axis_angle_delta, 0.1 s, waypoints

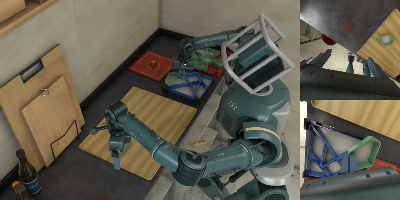R 330 -457 90, 10 2 -99, 98 16 10, 2. L 522 246 271, 0 0 -100, 0 -100 0, 110. Base. Camera 311 1091 1301, 9 -74 -66, -99 -12 0

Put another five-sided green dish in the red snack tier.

right position: -5.9 -6.5 0.0; rotation: -0.08 0.05 -1.00 7.0; gripper: 0.0
base: 0.0 0.0 0.0
